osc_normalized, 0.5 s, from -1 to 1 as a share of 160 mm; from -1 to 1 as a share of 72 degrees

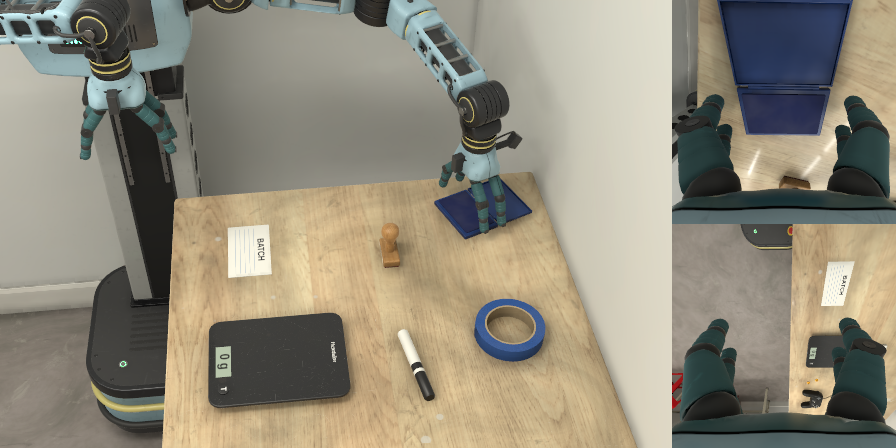R 434 73 287, 0 0 -100, 0 100 0, 112, tips 19 -66 131, 19 66 131, -19 66 131, -19 -66 131. L 359 653 34, 0 0 -100, 93 37 0, 112, tips 19 70 129, 19 -70 129, -19 -70 129, -19 70 129. Camera 1584 308 1179, -72 5 -69, 9 100 -2

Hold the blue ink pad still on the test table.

[0.001, -0.002, 0.000, 0.000, 0.000, 0.000, -1.00, 0.000, 0.000, 0.000, 0.000, 0.000, 0.000, 0.000, 0.000, 0.000, 0.000, 0.000, 0.000, 0.001, -0.006, -0.098, 0.000, 0.000, 0.000, -1.00, 0.000, 0.000, 0.000, 0.000, 0.000, 0.000, 0.000, 0.000, 0.000, 0.000, 0.000, 0.000]
